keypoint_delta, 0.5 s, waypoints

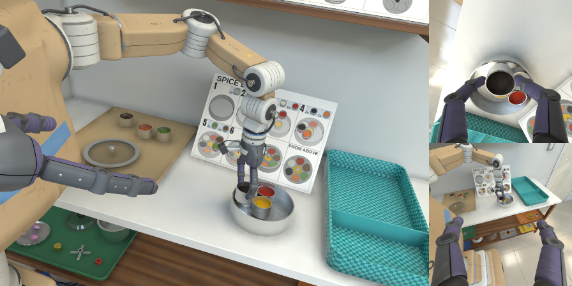R -104 202 306, 44 47 76, 84 8 -54, 126, tips 0 -74 146, 0 74 147. L 148 559 752, 2 100 0, -24 0 97, 48, tips 0 32 146, 0 -32 146. Base. Camera 659, 6 50 87, 99 -12 0

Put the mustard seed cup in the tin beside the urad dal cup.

R500500500499500501499500501 L498529501506499488499500516t500490498i500514497 B500500500
